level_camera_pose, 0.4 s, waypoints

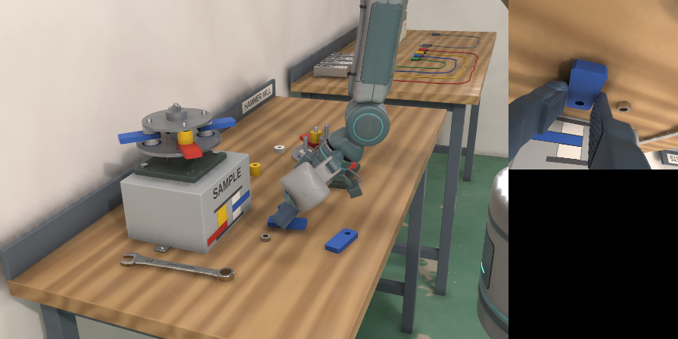R 32 507 955, -60 79 8, -26 -11 -96, 29. Camera 530, -2 39 92, 100 4 0
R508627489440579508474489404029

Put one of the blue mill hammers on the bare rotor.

R515609500432573507477488403016
